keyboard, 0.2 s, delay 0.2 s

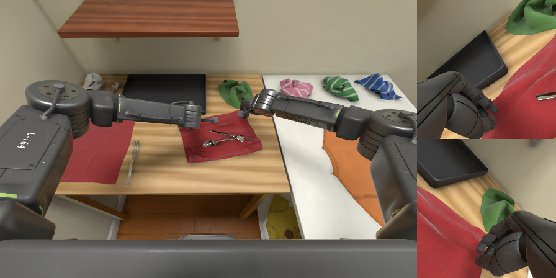R 148 583 486, -3 100 0, -18 0 98, 2, tips 12 32 104, 18 47 105, 4 47 105, -11 47 102, -24 49 92. L -56 582 438, 3 100 1, 18 1 -98, 2, tips 11 -32 103, 19 -47 107, 3 -47 105, -10 -47 102, -23 -49 92. Base. Head 0 57. Camera 1502, 0 84 54, 100 0 0

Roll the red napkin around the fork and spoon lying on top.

R> a1 f2 w6 q1 z18 thumb 0 -4 0 index 0 4 0 middle 0 4 0 ring 0 4 0 little 0 3 0 L> d1 f2 w3 q1 z20 thumb 1 3 1 index -1 -1 -2 middle 0 -3 0 ring 0 -5 0 little 0 -4 0
